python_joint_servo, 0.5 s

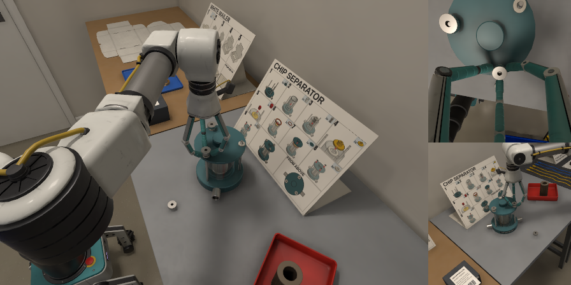R joints 105 44 -98 103 99 -89 164, 595 -205 173, 0 0 -100, -28 -96 0, 26, tips 0 -20 199, 17 10 199, -16 9 199. Torso joints 372. Base. Camera 421 -658 705, 28 64 -72, 91 -41 -1
arm.servo_j([1.832, 0.774, -1.711, 1.794, 1.735, -1.561, 2.863])
arm.gripper.move(0.026)
arm.move_thumb(0.000, -0.020, 0.199)
arm.move_index(0.017, 0.010, 0.199)
arm.move_middle(-0.016, 0.009, 0.199)
torso.move(0.372)
base.move(0.000, 0.000, 0.000)

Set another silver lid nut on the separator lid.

arm.servo_j([1.792, 0.776, -1.656, 1.791, 1.713, -1.596, 1.761])
arm.gripper.move(0.039)
arm.move_thumb(0.000, -0.026, 0.200)
arm.move_index(0.022, 0.012, 0.199)
arm.move_middle(-0.023, 0.013, 0.200)
